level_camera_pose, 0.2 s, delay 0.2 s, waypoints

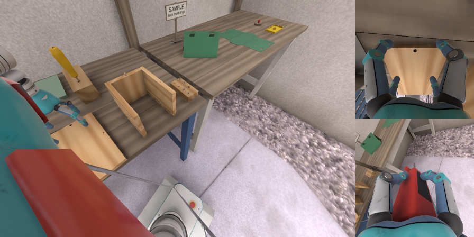R 443 203 -14, 7 56 82, 12 81 -57, 34, tips 0 -24 122, 22 0 122, 0 23 122, -25 0 122. L -368 334 208, 10 99 -9, -1 9 100, 109, tips 0 61 124, 61 0 124, 0 -61 123, -62 0 123. Base. Head 35 55. Camera 1225, 0 82 57, 100 0 0
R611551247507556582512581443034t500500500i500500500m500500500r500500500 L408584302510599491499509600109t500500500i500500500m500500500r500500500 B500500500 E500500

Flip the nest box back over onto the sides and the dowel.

R611551247507556582512581443020t500539468i453500451m500452451r550500450 L408589302510599491500509600109t500499500m500500501r500500501 E498499
